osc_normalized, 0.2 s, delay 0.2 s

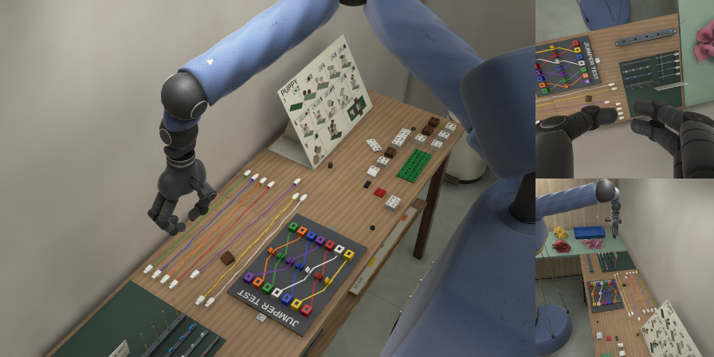R 712 86 389, 1 6 -100, 13 99 7, 19, tips 0 -22 159, 15 20 160, -15 20 160. Base. Camera -81 654 1445, 49 -52 -69, -73 -68 -1

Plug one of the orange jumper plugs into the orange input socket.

[0.019, -0.238, -0.097, 0.003, 0.003, -0.050, 0.74, 0.000, 0.000, 0.000, 0.000, 0.000, 0.000, 0.000, 0.000, 0.000, 0.000, 0.000, 0.000]
